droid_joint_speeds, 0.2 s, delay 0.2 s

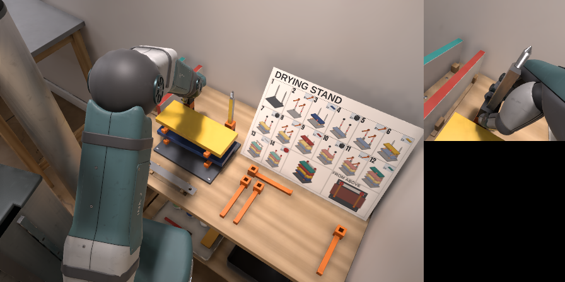R joints -96 40 97 2 30, -35 651 144, -31 11 -94, 30 95 1, 20, tips 15 29 125, 24 65 125, 6 65 125. Torso joints 608. Base. Camera 242 -44 874, -17 59 -79, 96 28 1

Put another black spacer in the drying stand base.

[0.00, 0.00, 0.00, 0.00, 0.00, 0.54, 0.000, -0.059, 0.000, 0.000, 0.058, 0.000, 0.001, 0.058, 0.000, 0.000, 0.000, 0.000, 0.00]
